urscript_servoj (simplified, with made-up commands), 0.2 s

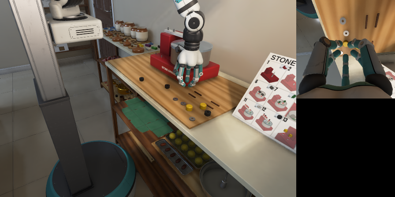R joints 48 45 101 1 34 13, 421 -393 976, 0 1 -100, 47 -88 0, 32, tips 0 -27 146, 21 -7 146, 13 18 146, -13 18 146, -21 -7 146. Torso joints 854. Base. Camera -114 -933 1347, 45 72 -53, 85 -52 0
servoj([0.8321, 0.7842, 1.7708, 0.0104, 0.5888, 0.2352])
rq_move(204)
set_thumb([0.000, -0.027, 0.146])
set_index([0.021, -0.007, 0.146])
set_middle([0.013, 0.018, 0.146])
set_ring([-0.013, 0.018, 0.146])
set_little([-0.021, -0.007, 0.146])
set_torso([0.854])
set_base([0.000, 0.000, 0.0000])

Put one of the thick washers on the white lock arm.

servoj([0.9131, 0.8748, 1.6769, 0.0107, 0.5845, 0.2760])
rq_move(210)
set_thumb([0.000, -0.027, 0.147])
set_index([0.023, -0.008, 0.147])
set_middle([0.014, 0.020, 0.147])
set_ring([-0.015, 0.020, 0.147])
set_little([-0.023, -0.008, 0.147])
